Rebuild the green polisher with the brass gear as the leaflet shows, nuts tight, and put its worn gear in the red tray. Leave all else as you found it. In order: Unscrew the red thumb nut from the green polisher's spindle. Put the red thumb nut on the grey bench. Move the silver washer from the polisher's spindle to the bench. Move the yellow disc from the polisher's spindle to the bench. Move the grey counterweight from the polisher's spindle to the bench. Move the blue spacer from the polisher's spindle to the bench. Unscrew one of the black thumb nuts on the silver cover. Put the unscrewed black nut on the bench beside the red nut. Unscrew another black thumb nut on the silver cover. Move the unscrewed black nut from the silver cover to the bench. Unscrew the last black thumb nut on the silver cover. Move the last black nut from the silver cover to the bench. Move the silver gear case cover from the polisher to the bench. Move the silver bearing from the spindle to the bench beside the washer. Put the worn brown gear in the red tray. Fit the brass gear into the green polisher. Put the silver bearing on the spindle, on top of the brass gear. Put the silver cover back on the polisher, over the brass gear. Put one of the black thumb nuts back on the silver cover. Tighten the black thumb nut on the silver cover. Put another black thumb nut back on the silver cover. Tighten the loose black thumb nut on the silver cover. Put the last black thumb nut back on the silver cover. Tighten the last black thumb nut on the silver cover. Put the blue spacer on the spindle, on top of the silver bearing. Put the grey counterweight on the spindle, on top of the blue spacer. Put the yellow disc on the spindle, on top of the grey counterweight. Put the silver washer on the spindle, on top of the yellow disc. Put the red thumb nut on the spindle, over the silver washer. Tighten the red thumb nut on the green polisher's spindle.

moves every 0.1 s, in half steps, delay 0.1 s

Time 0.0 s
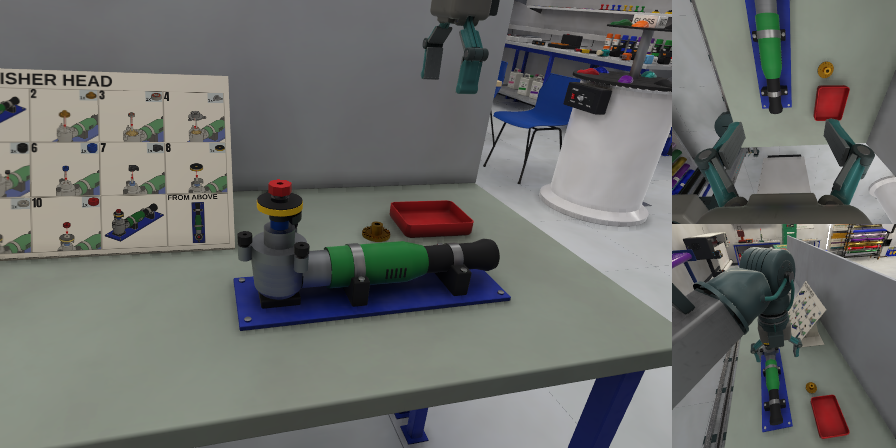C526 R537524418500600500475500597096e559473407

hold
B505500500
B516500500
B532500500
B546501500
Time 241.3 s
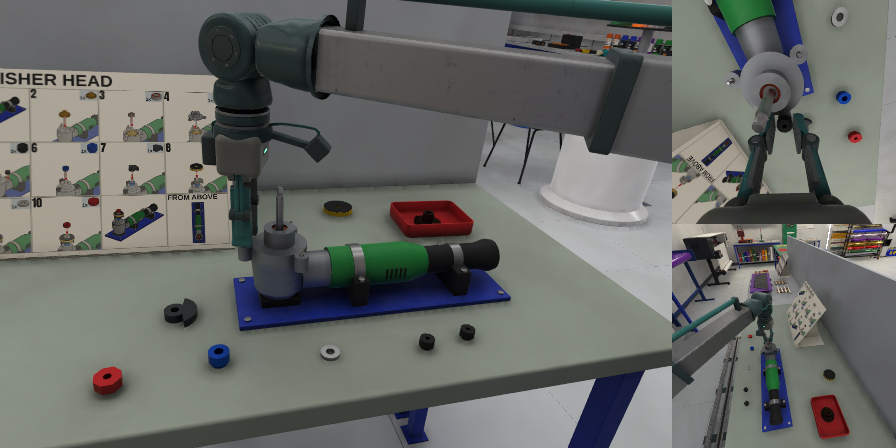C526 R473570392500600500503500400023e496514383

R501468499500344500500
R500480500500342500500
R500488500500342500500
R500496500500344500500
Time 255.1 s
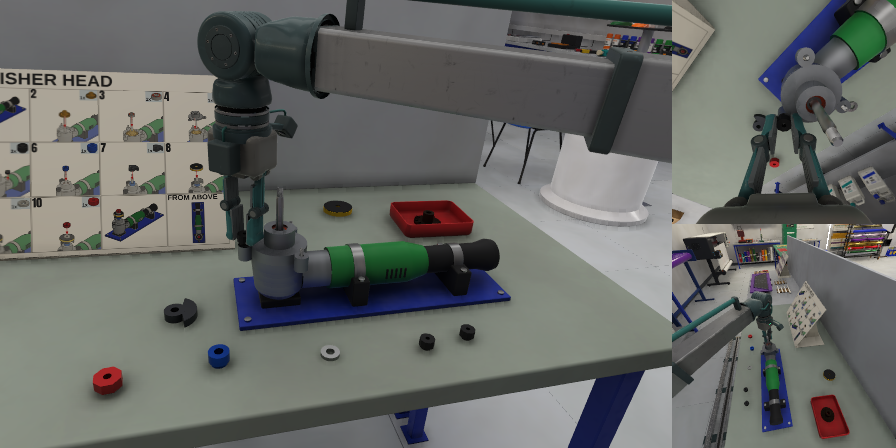C526 R473570392500600500585500447018e496514383

R499502499500662500500
R499502499500654500500
R500502500500616500500
R500502500500572500510
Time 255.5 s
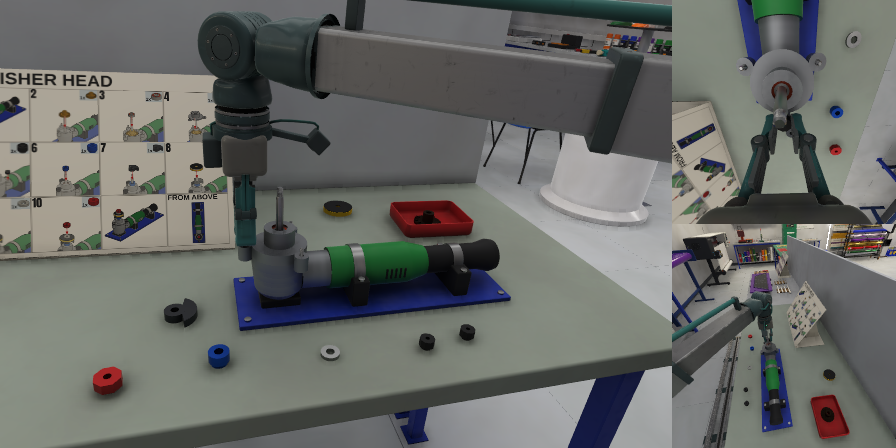C526 R473570392500600500515500401018e496514383

R500502500500534500505
hold
hold
hold
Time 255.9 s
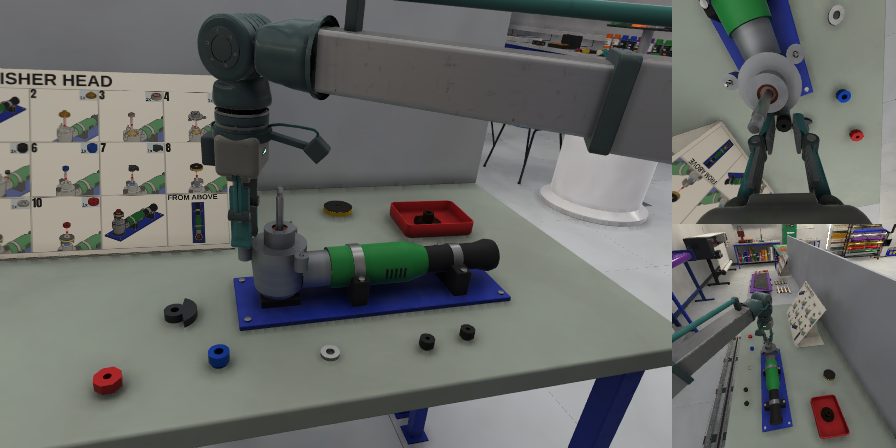C526 R473570392500600500493500400023e496514383

hold
hold
R500488500500450500500
R500478500500400500500
R500470500500360500500
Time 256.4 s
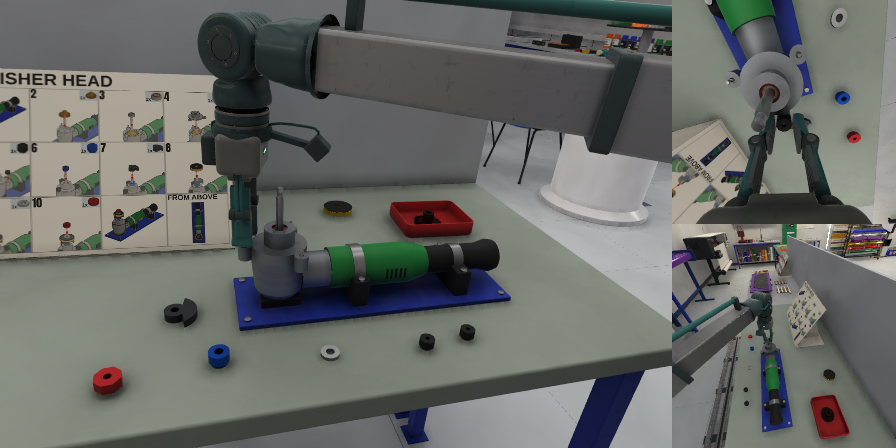C526 R473570392500600500504500400023e496514383

R500470500500344500500
R500478500500342500500
R499488501500342500500
R500496500500344500500
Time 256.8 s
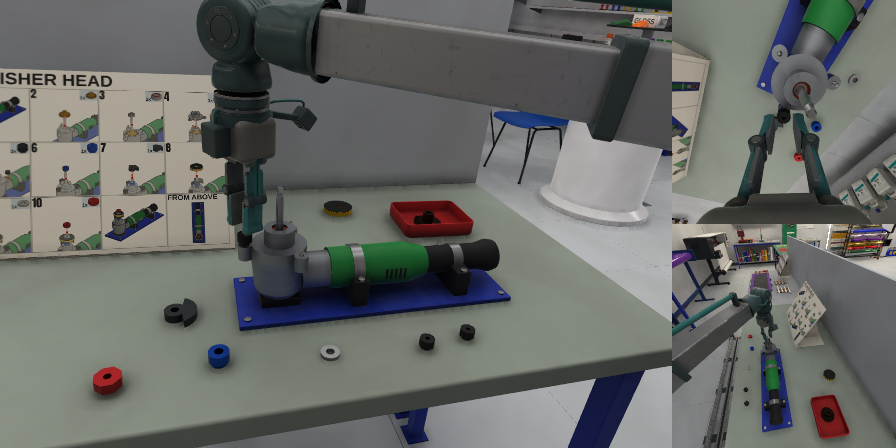C526 R473565392500600500576500435023e496510383

R500498500500346500500
R500500500500346500500
R500500500500346500500
R500500500500346500500
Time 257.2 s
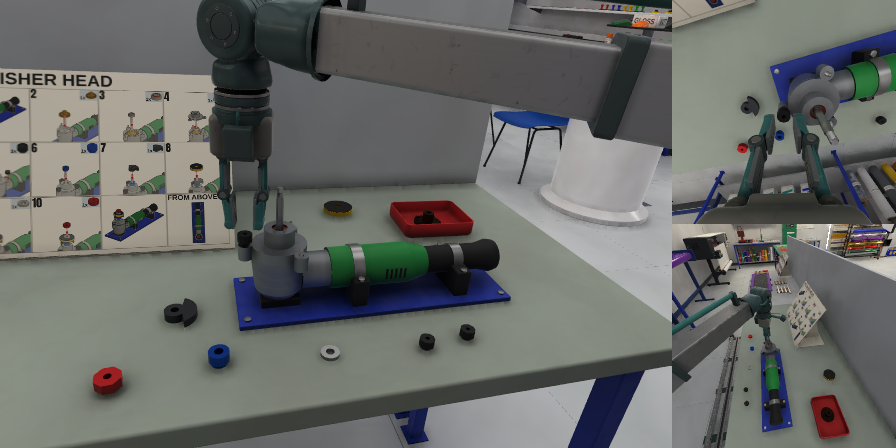C526 R473565392500600500599500515023e496509383

R500500500500346500500
R500500500500348500500
R500500500500348500500
R500500500500346500500
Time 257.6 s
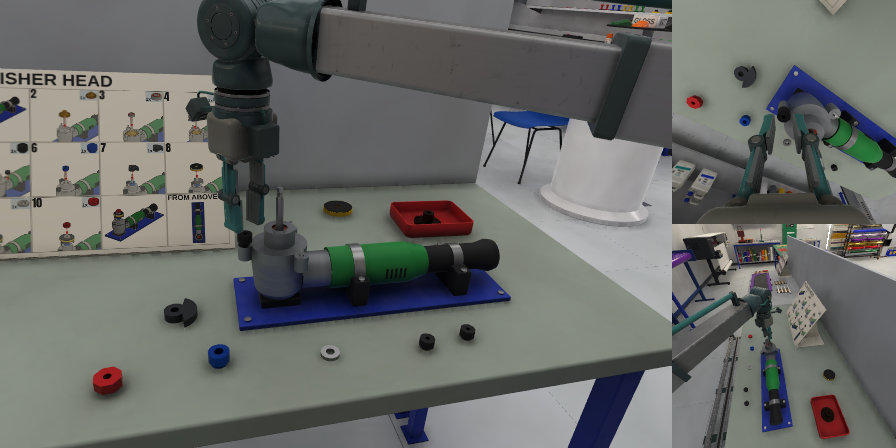C526 R473565392500600500555500583023e496509383

R500502500500346500500
R500516500500344500500
R500530500500348500500
R500534500500378500500
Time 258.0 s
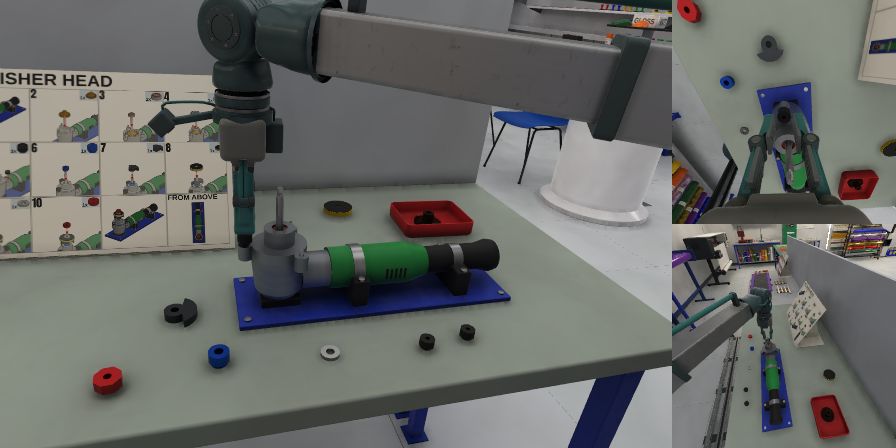C526 R473566392500600500474500597023e496510383

R500528500500416500492
R500516500500456500500
hold
hold
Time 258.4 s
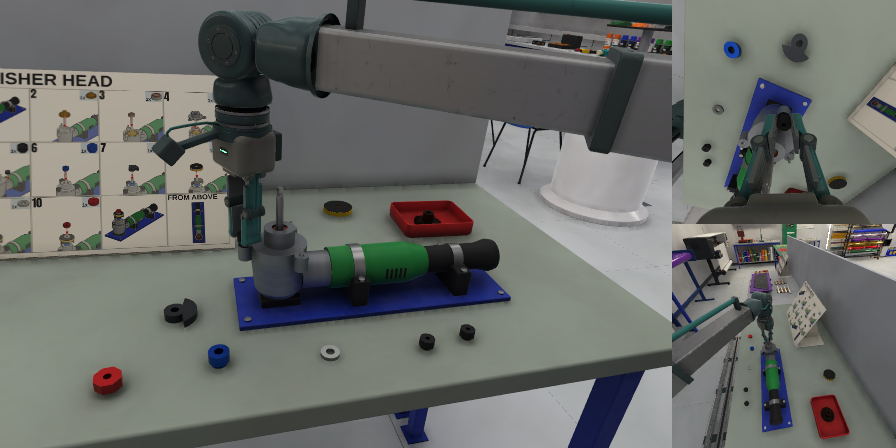C526 R473570392500600500434500575018e496514383

R500502500500506500500
R500502500500548500496
R500504500500596500500
R500504500500634500500
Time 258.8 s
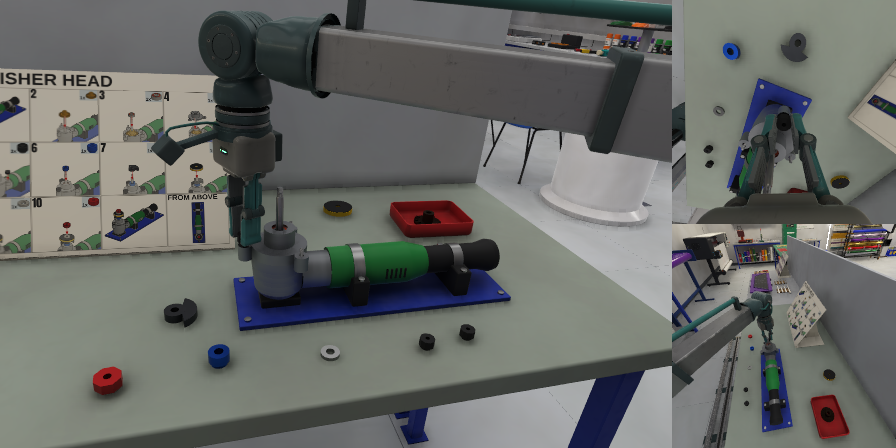C526 R473570392500600500448500585018e496514383

R500502500500652500500
R500504500500658500500
R500504500500660500500
R500504500500662500500
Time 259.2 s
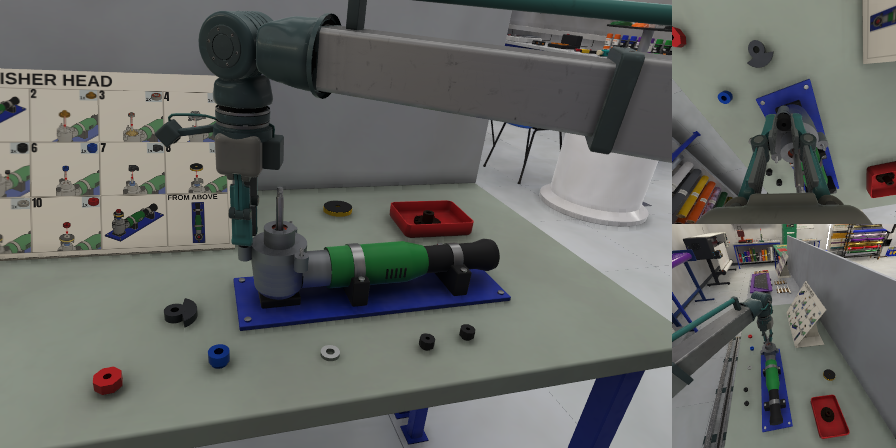C526 R473570392500600500517500599018e496514383

R500502500500662500500
R500502500499662499500
R500504500499660499500
R500502500500660500500
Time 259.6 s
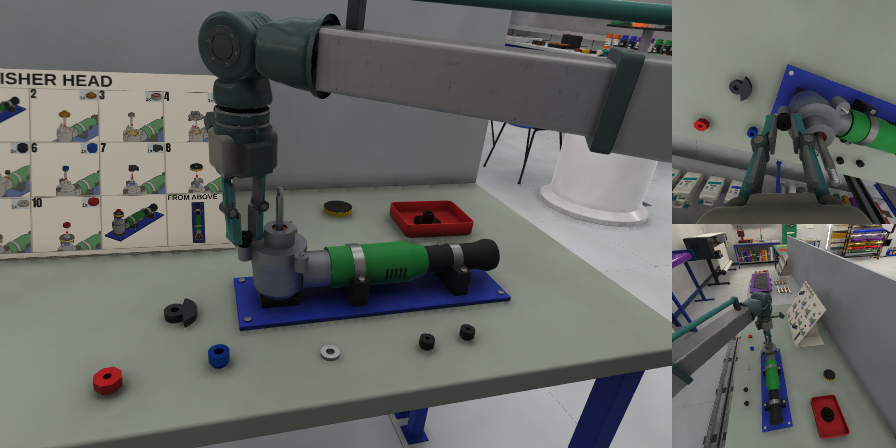C526 R473570392500600500586500550018e496514382

R500502500500660500500
R500502500500662500500
R500502500500662500500
R500504500500662500500
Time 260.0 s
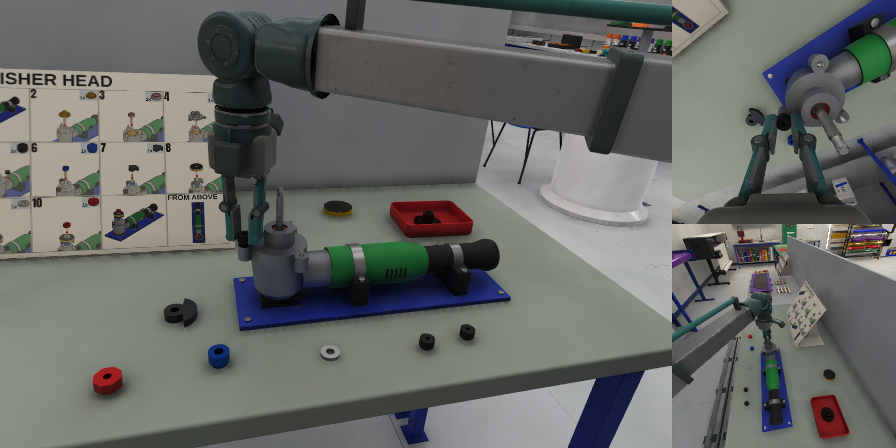C526 R473570392500600500594500466018e496514383

R500504500500660500500
R500504500500658500500
R500502500500652500500
R500502500500614500500
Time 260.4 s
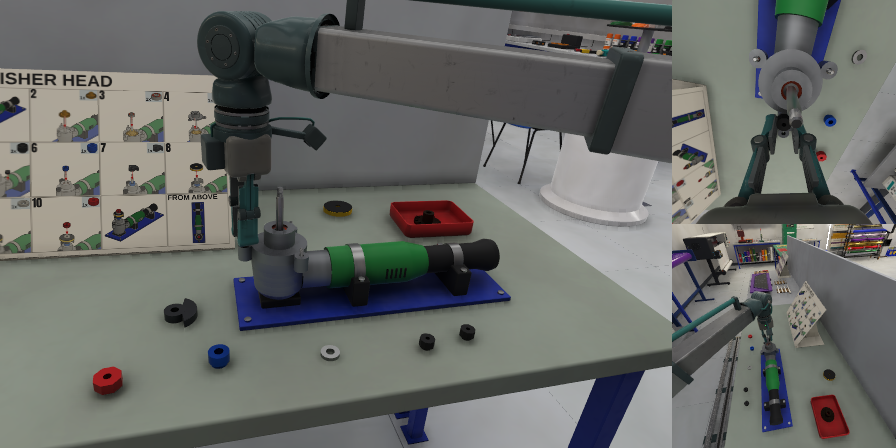C526 R473570392500600500534500406018e496514383

R500502500500572500510
R500502500500534500505
hold
hold
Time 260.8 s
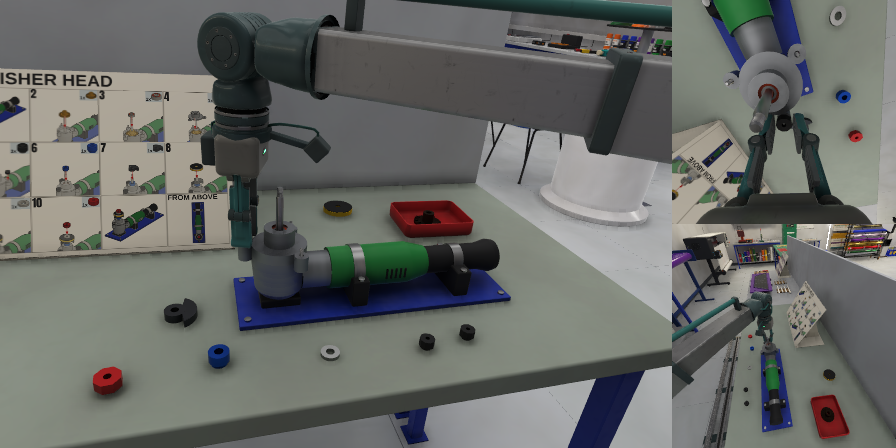C526 R473570392500600500494500400023e496514383

R500500500
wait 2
R500490500500450500500
R500478500500400500500
R500470500500358500500
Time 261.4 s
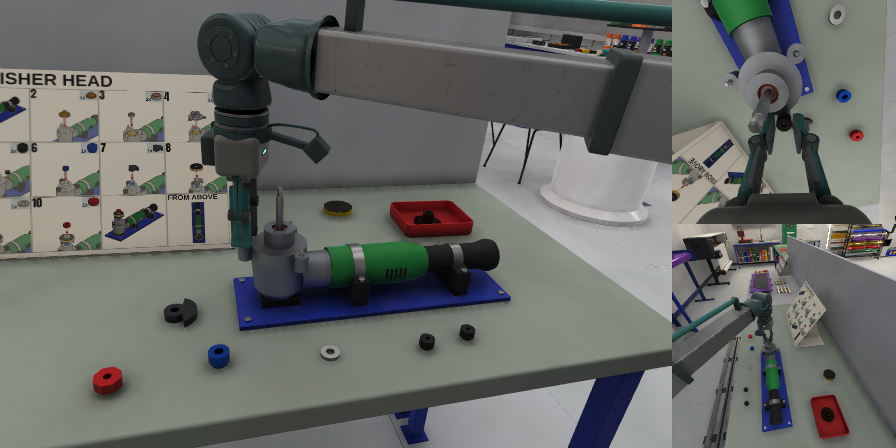C526 R473570392500600500497500400023e496514383

R500470500500344500500
R500480500500340500500
R500488500500342500500
R500496500500342500500
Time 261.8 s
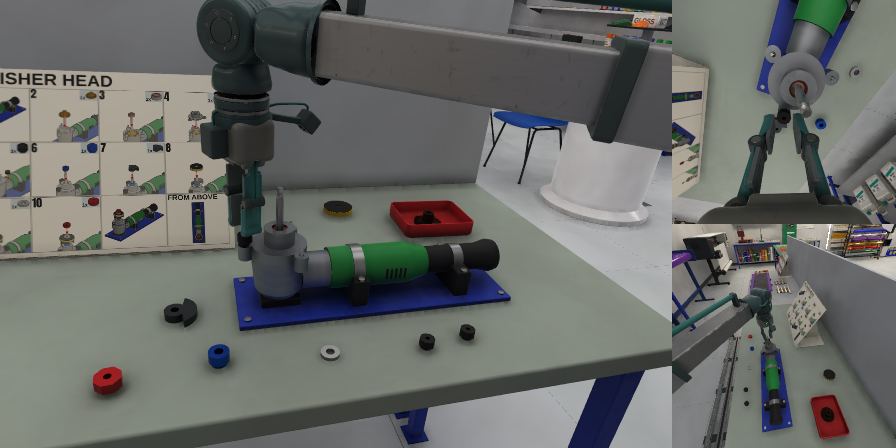C526 R473566392500600500569500428023e496510383

R500498500500344500500
R500500500500344500500
R500500500500344500500
R500500500500344500500
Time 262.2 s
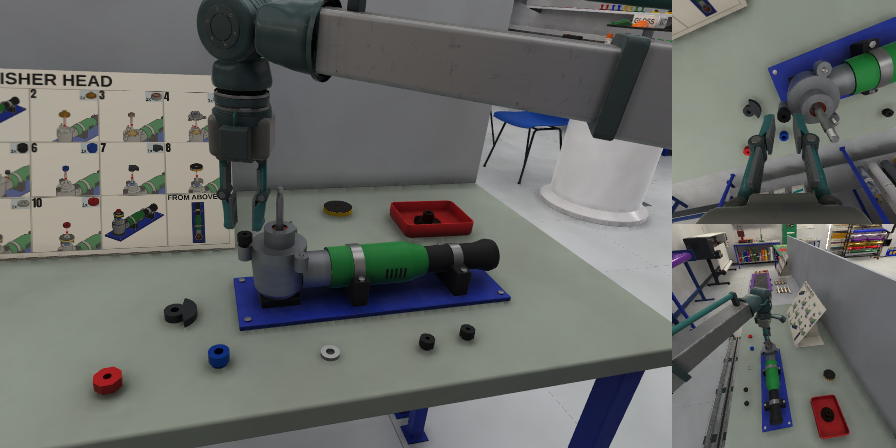C526 R473565392500600500600500506023e496509383

R500500500500344500500
R500500500500344500500
R500500500500344500500
R500500500500342500500
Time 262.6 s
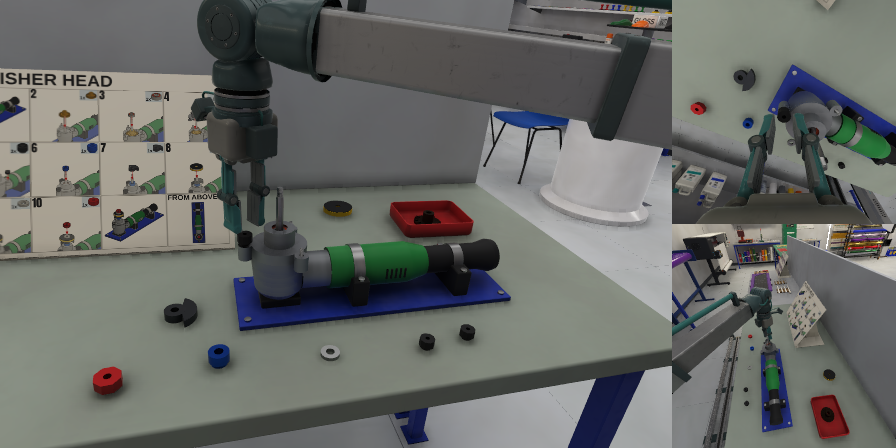C526 R473565392500600500561500579023e496509383

R500502500500342500500
R500516500500340500500
R500530500500346500500
R500534500500378500500
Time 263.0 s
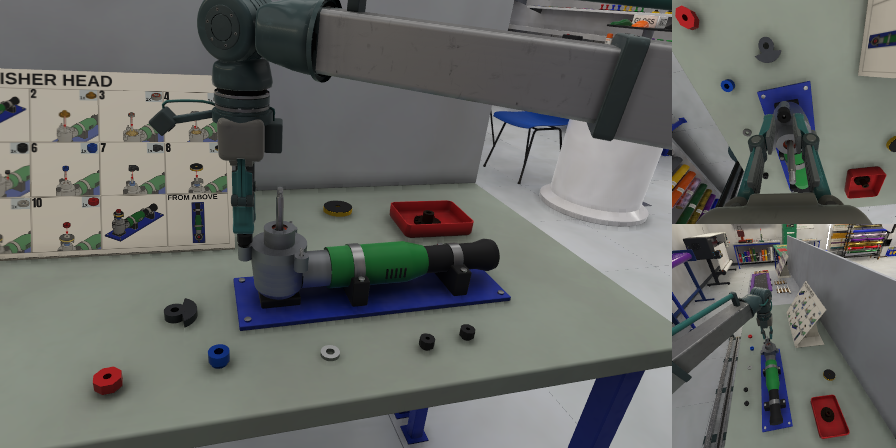C526 R473566392500600500480500598023e496510383

R500526500501418501492
R500514500501456501500
R500506500
hold
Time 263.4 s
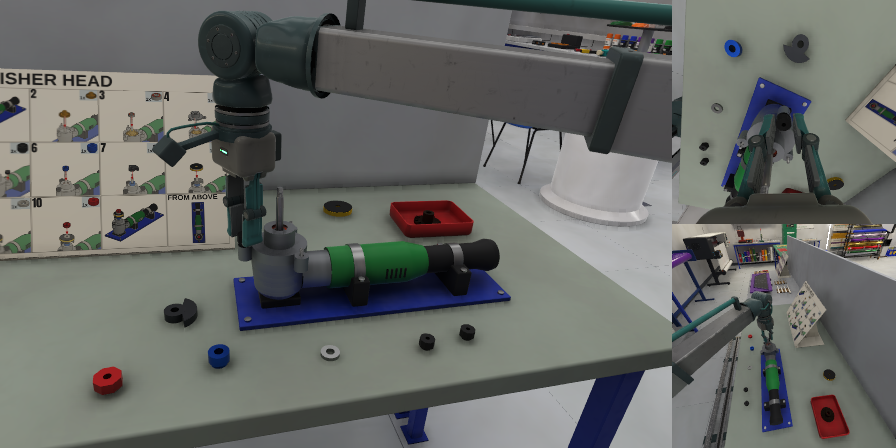C526 R473570392500600500430500571019e496514383

R500502500500506500500
R500502500500548500500
R500502500500598500496
R500502500499636499500
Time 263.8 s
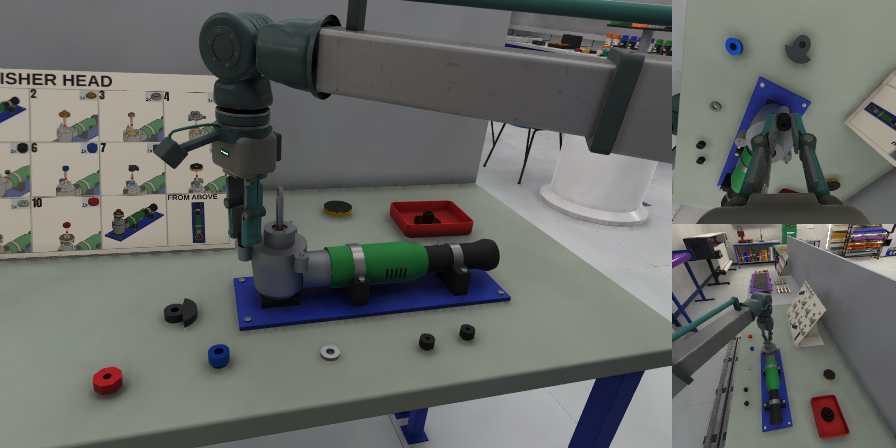C526 R473570392499600500438500578018e496514383

R500502500499654499500
R500502500499658499500
R500502500500660500500
R500502500500660500500
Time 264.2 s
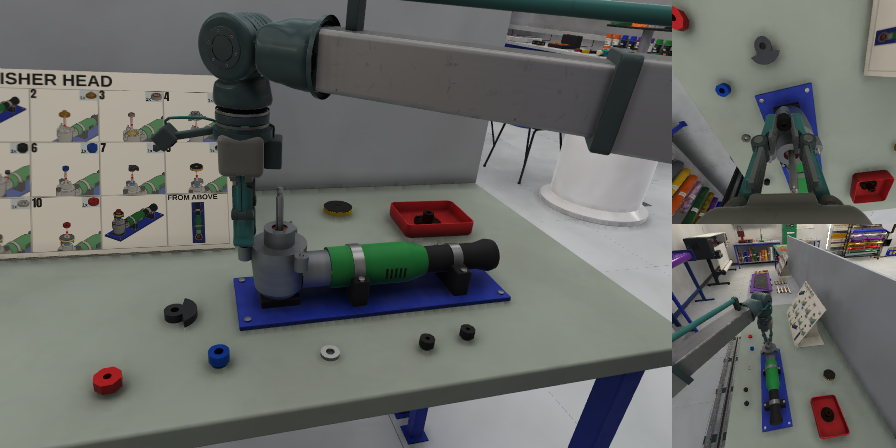C526 R473570392500600500504500600018e496514383

R500502500500660500500
R500502500500662500500
R500502500500662500500
R500502500500662500500
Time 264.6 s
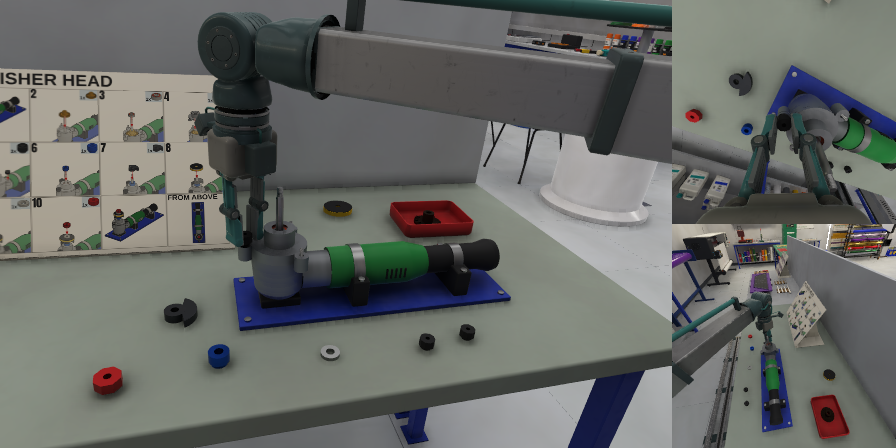C526 R473570392500600500586500552018e496514382

R500502500500662500500
R500502500500660500500
R500502500500660500500
R500502500500660500500
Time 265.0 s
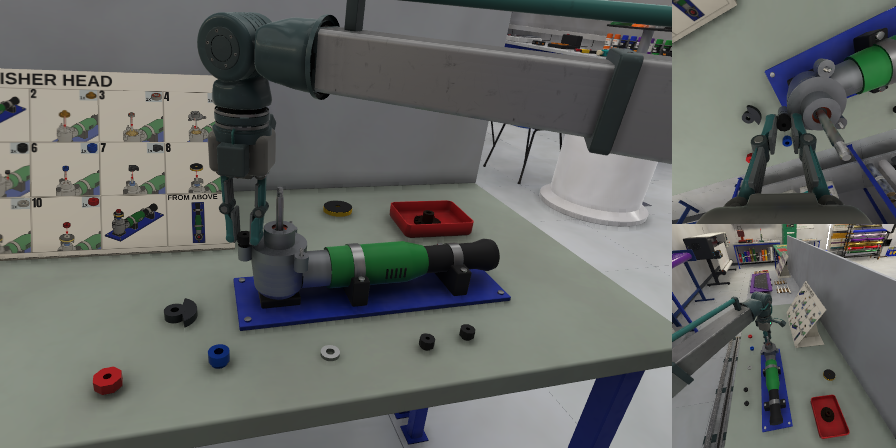C526 R473570392500600500597500477018e496514383

R500502500500662500500
R500502500500662500500
R500502500500654500500
R500502500500618500500
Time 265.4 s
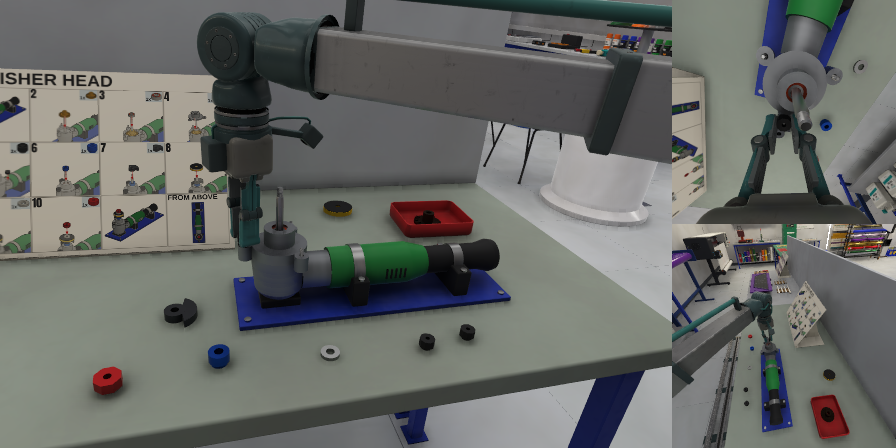C526 R473570392500600500544500410018e496514383

R500502500500574500510
R500502500500534500505
hold
hold
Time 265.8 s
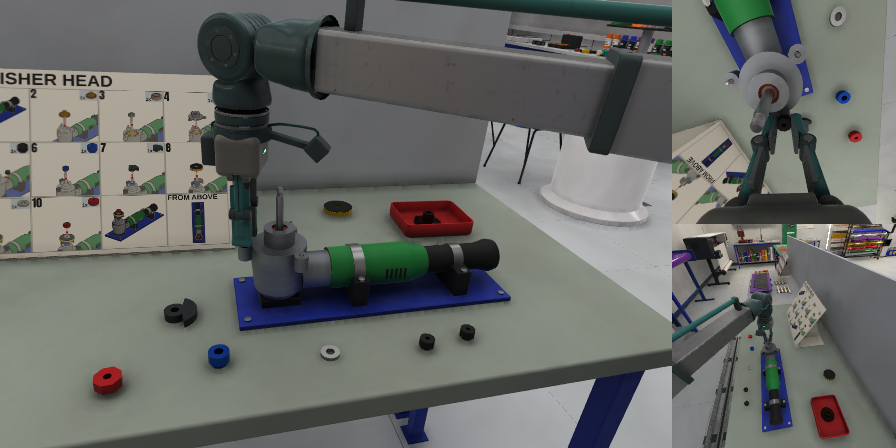C526 R473570392500600500494500400019e496514383

hold
hold
R500488500500450500500
R500476500500400500500
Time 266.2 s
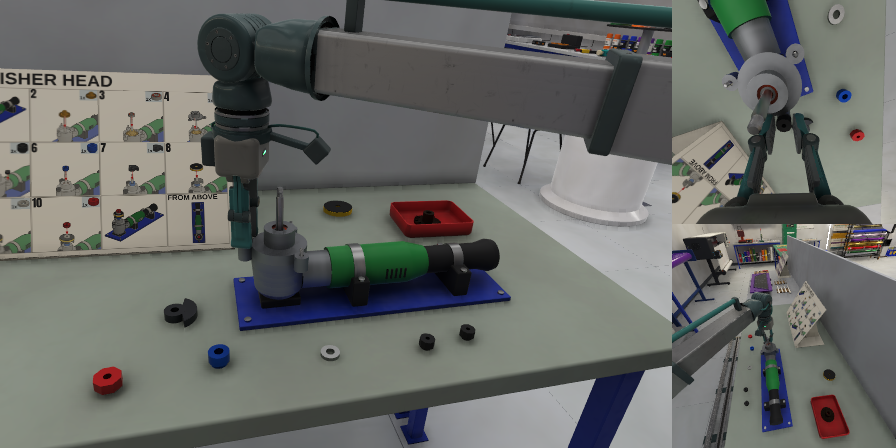C526 R473571392500600500493500400023e496514383

R500468500500360500500
R500470500500344500500
R500480500500344500500
R500490500500346500500
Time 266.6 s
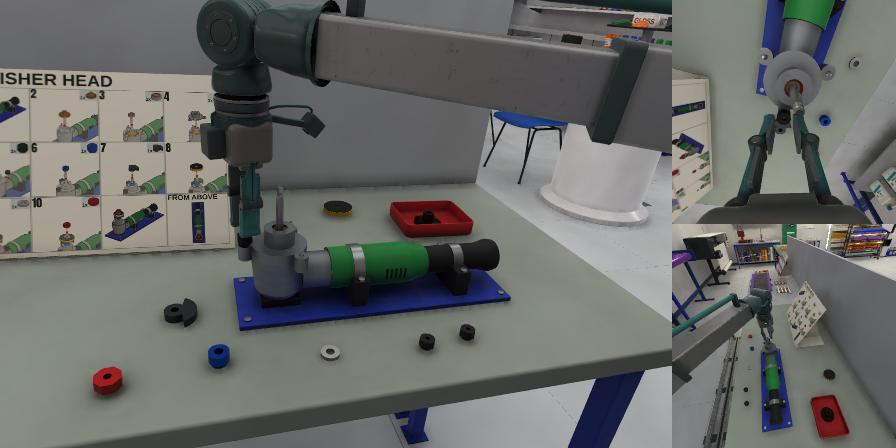C526 R473566392500600500560500420023e496511383

R500496500500348500500
R500498500500350500500
R500500500500350500500
R500500500500350500500
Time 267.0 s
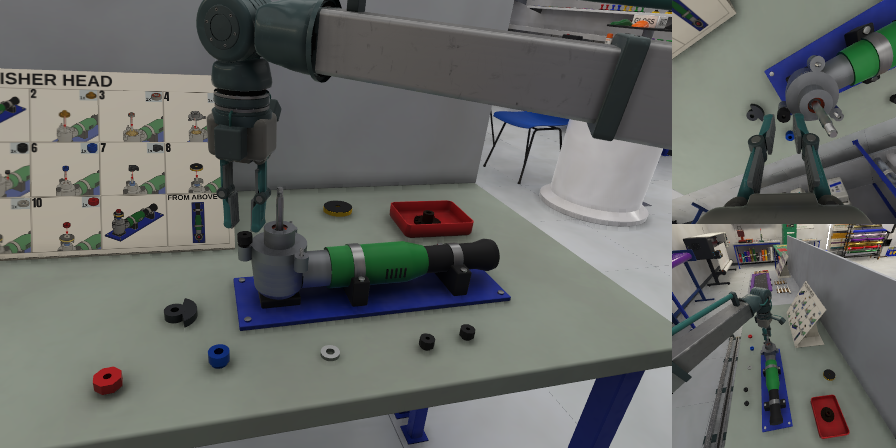C526 R473565392500600500600500491023e496509382

R500500500500350500500
R500500500500350500500
R500500500500352500500
R500502500500356500500
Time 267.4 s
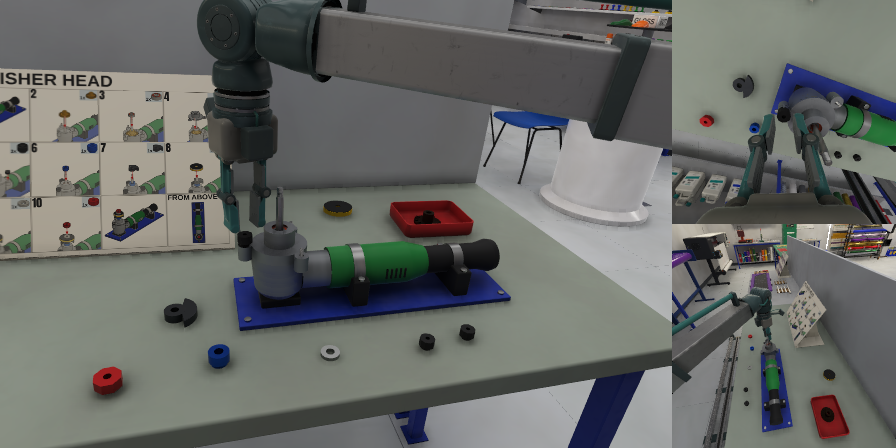C526 R473565392500600500574500567023e496509382

R500516500500380500500
R500530500500410500500
R500534500500440500500
R500526500500460500500
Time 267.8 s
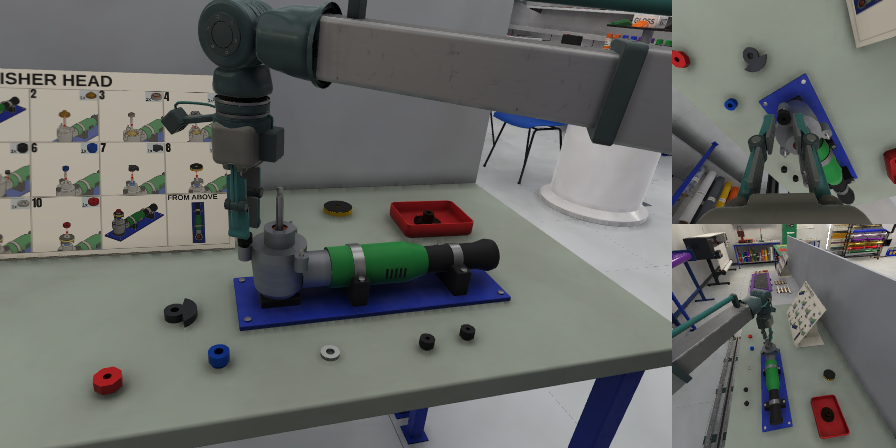C526 R473568392500600500520500598023e496511383

R500516500500476500500
R500506500500488500477
hold
hold
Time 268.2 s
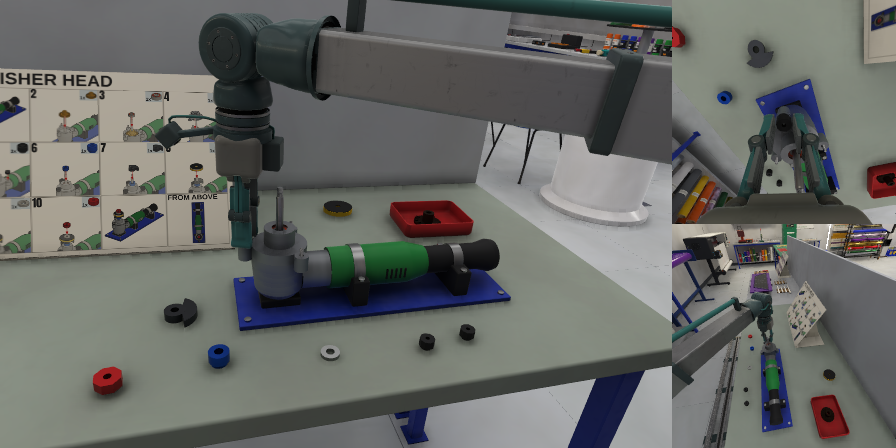C526 R473570392500600500506500600023e496514383

hold
hold
hold
hold
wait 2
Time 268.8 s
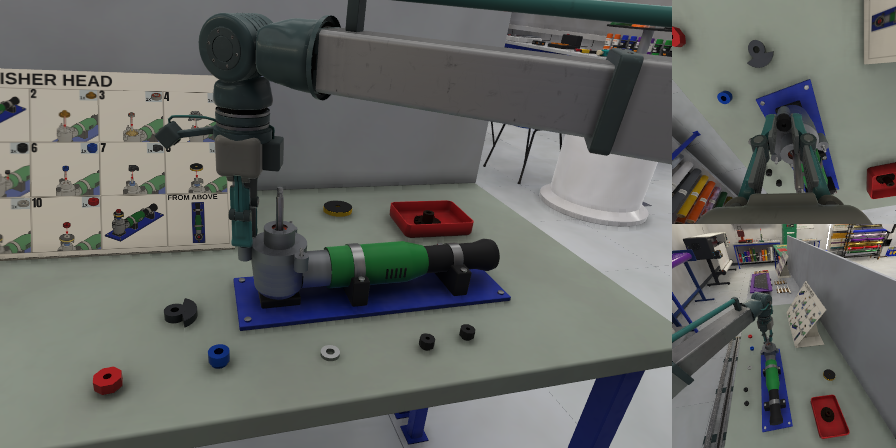C526 R473570392500600500506500600018e496514383

hold
R500500500500508500500
R500500500500544500500
R500500500500586500500
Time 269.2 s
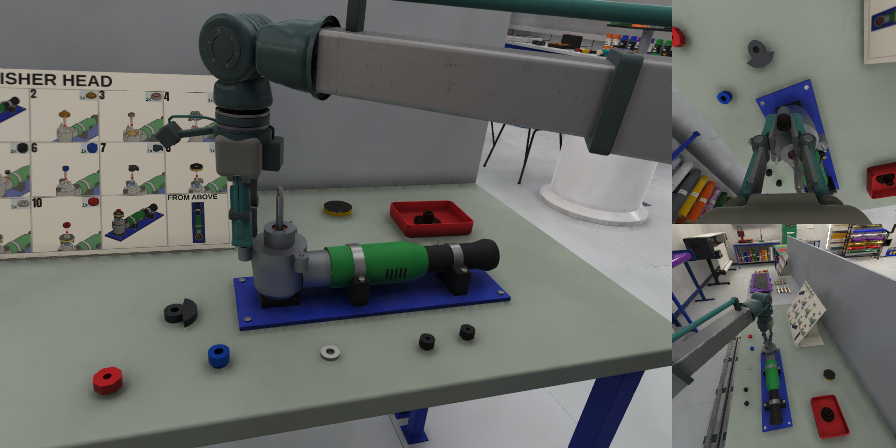C526 R473570392500600500507500600017e496514383

R500500500500618500500
R500500500500634500500
R500500500500638500500
R500500500500640500500
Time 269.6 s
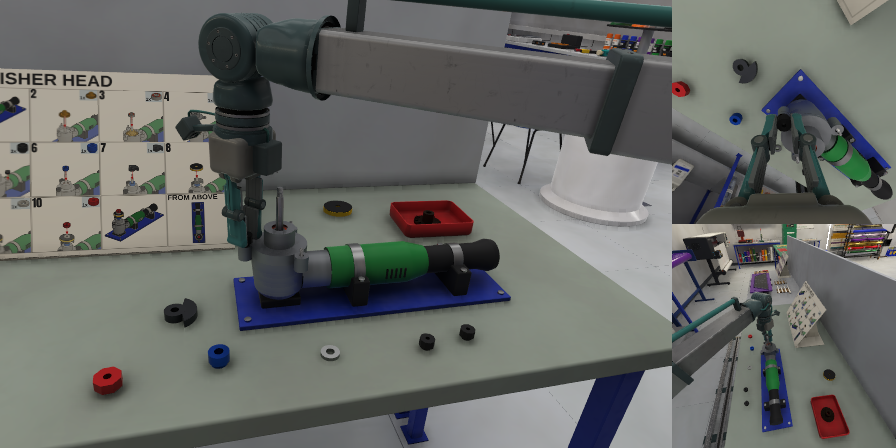C526 R473570392500600500557500582017e496514383

R500500500500642500500
R500500500500642500500
R500500500500642500500
R500500500500642500500
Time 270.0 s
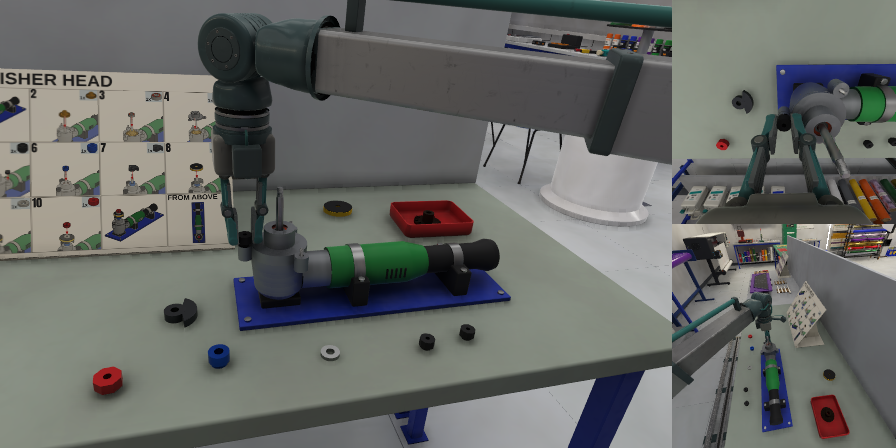C526 R473570392500600500598500520017e496514382

R500500500500642500500
R500500500500640500500
R500500500499630501500
R500500500499616501500
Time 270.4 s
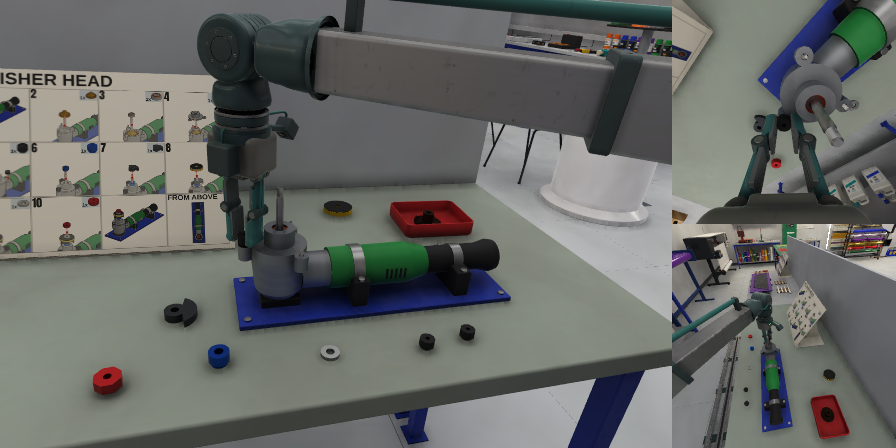C526 R473570392500600500584500446017e496514382

R500500500500594500500
R500500500500574500500
R500500500500548500500
hold
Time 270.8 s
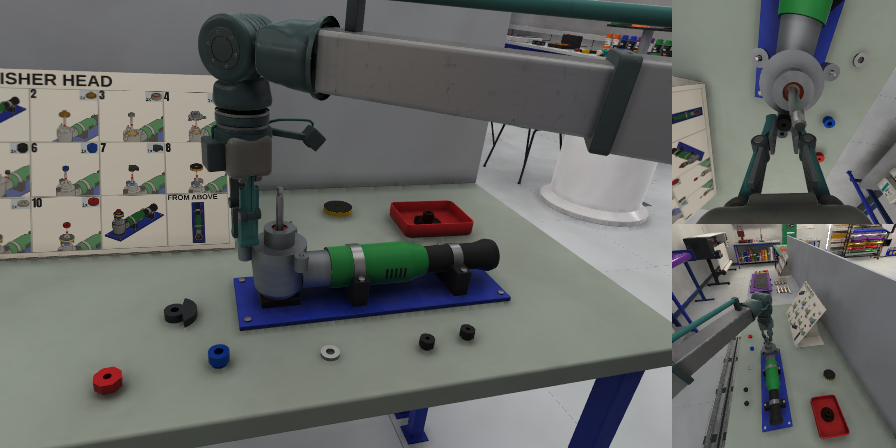C526 R473570392500600500543500410017e496514383

hold
hold
hold
R500500500500504500510
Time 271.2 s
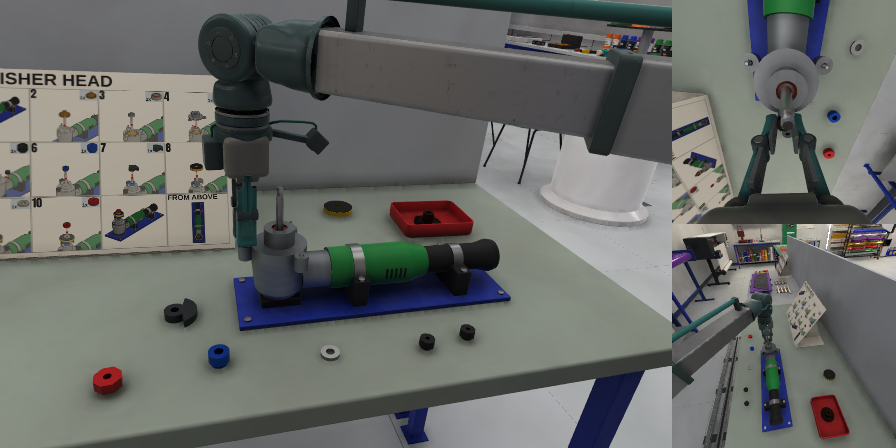C526 R473570392500600500534500406018e496514383

R500500500500504500505
hold
hold
hold
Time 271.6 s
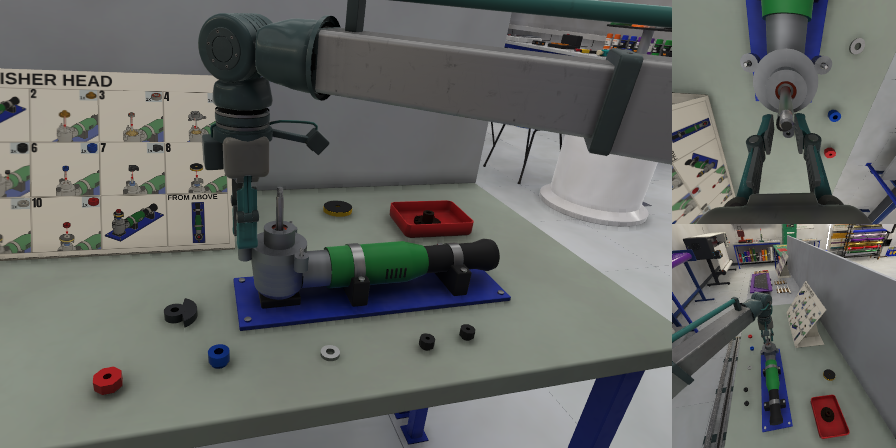C526 R473570392500600500532500405023e496514383

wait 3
R500476500
R500450500
R500418500
R503400500500498500500
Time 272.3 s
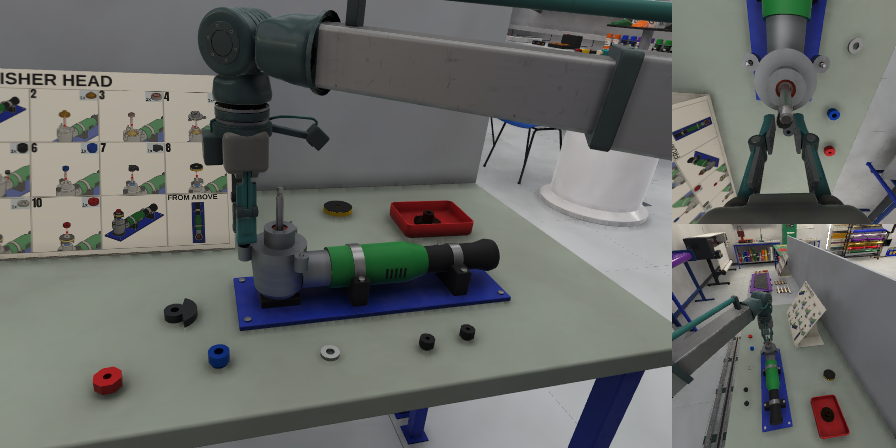C526 R473568392500600500532500405023e496512383

R510390499500490500500
R526394495500476500500
R562422490500444500500
R599456485500410500500
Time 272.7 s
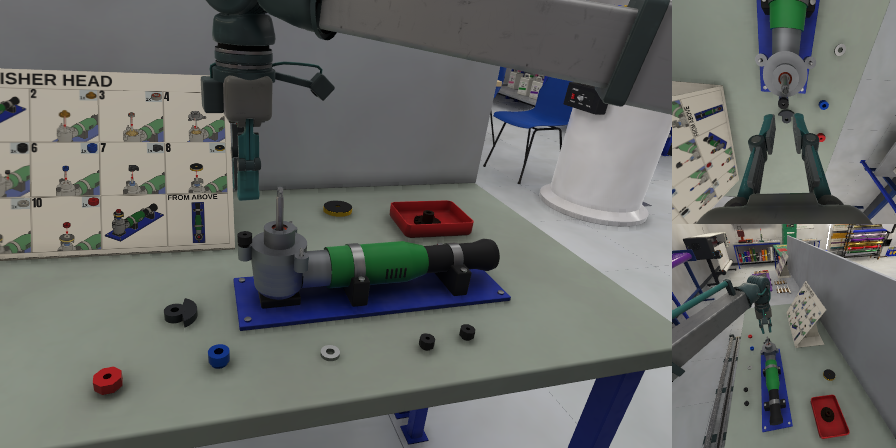C526 R474551392500600500537500407023e497497382

R626484481500384500500
R640496478500372500500
R643500478501368499500
R643500478501368499500
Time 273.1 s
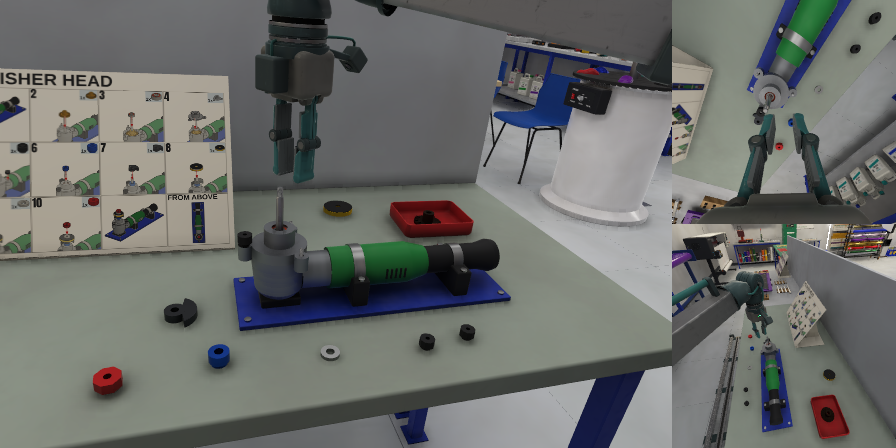C526 R491546389499600500579500439023e514492380

R642500477501368499500
R642502477500368500500
R643508478500368500500
R643516478500368500507
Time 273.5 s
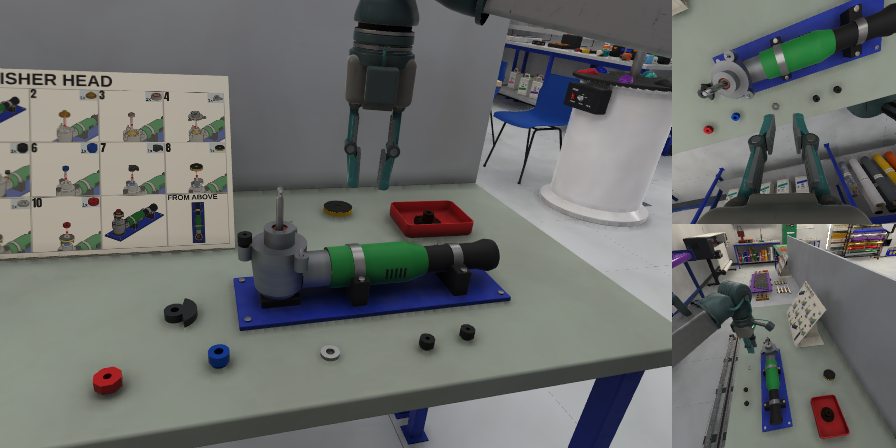C526 R514546386499600500600501507023e537493375

R636536477501374499500
R628556480500382497500
R609582483500398497500
R588604487500416497500
